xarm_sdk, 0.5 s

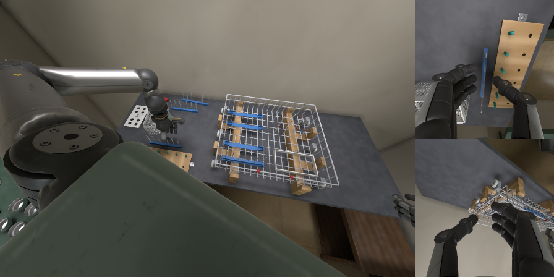R 494 -451 266, 46 45 -77, -81 56 -16, 25, tips 0 -22 145, 23 20 147, 0 21 146, -23 20 147. L 343 420 129, 0 0 -100, -92 -39 0, 29, tips 0 24 144, 23 -22 146, 0 -23 146, -23 -23 146. Base. Camera 111 36 733, 45 28 -85, 54 -84 0
right.set_servo_cartesian([494.0, -451.4, 266.1, -168.1, 38.6, -117.3])
right.set_gripper_position(168)
right.move_thumb(0.0, -22.0, 144.9)
right.move_index(23.0, 20.3, 146.6)
right.move_middle(0.0, 20.6, 146.3)
right.move_ring(-23.0, 20.4, 146.5)
left.set_servo_cartesian([343.1, 420.0, 129.0, 180.0, -0.3, -66.8])
left.set_gripper_position(194)
left.move_thumb(0.0, 23.8, 144.4)
left.move_index(23.0, -22.5, 146.4)
left.move_middle(0.0, -22.7, 146.4)
left.move_ring(-23.0, -22.5, 146.3)
base.move(0.0, 0.0, 0.0)

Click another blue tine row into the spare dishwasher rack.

right.set_servo_cartesian([494.0, -450.6, 266.0, -168.1, 38.6, -117.3])
right.move_index(23.0, 21.1, 146.4)
right.move_middle(0.0, 20.4, 146.3)
right.move_ring(-23.0, 20.6, 146.6)
left.set_servo_cartesian([337.9, 435.2, 120.3, 179.9, -0.3, -66.8])
left.set_gripper_position(200)
left.move_thumb(0.0, 24.4, 144.5)
left.move_index(23.0, -23.0, 146.5)
left.move_middle(0.0, -23.2, 146.5)
left.move_ring(-23.0, -23.0, 146.4)
base.move(0.0, 0.1, 0.0)
